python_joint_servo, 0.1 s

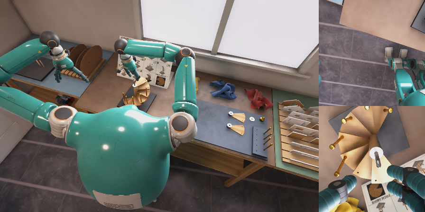R joints 111 30 -74 93 95 -97 41, 432 29 257, 16 -11 -98, 70 71 4, 38, tips 0 -28 145, 12 27 147, -12 27 147. L joints 89 100 -50 123 -63 102 -40, 321 331 326, 0 0 -100, 0 -100 0, 126, tips 0 75 145, 12 -74 147, -12 -74 147. Torso joints 476. Base. Camera -289 -164 992, 57 3 -82, 6 -100 0
right.servo_j([1.944, 0.530, -1.287, 1.620, 1.652, -1.687, 0.709])
right.gripper.move(0.038)
right.move_thumb(0.000, -0.028, 0.145)
right.move_index(0.012, 0.027, 0.147)
right.move_middle(-0.012, 0.027, 0.147)
left.servo_j([1.549, 1.744, -0.878, 2.150, -1.092, 1.785, -0.696])
left.gripper.move(0.126)
left.move_thumb(0.000, 0.075, 0.145)
left.move_index(0.012, -0.074, 0.147)
left.move_middle(-0.012, -0.074, 0.147)
torso.move(0.476)
base.move(0.000, 0.000, 0.000)

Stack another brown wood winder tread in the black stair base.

right.servo_j([1.931, 0.668, -1.285, 1.775, 1.687, -1.694, 0.789])
left.servo_j([1.550, 1.742, -0.878, 2.152, -1.092, 1.786, -0.692])
